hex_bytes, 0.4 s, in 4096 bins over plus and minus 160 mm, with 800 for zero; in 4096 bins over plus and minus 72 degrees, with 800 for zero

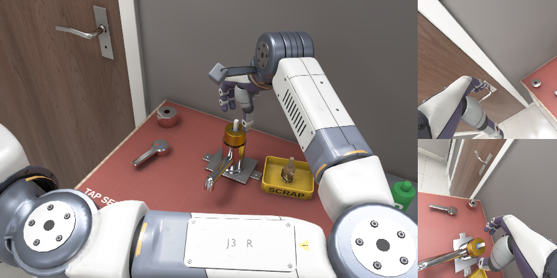R 70 481 611, 0 100 0, -37 -1 93, 60, tips 12 9 124, 25 84 126, 6 85 125, -9 40 61, -21 39 55. L -308 270 759, 0 100 0, -45 0 -89, 96, tips 15 12 123, 21 -106 124, 4 -106 125, -13 -107 122, -28 -104 102. Camera 1487, 2 67 74, 100 -3 0

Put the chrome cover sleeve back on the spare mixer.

91AA855428077FE7D348480E8078028008008008008008007F480B8258047FF8127FF800800800800800000800800800800800800800800800800800800800800800
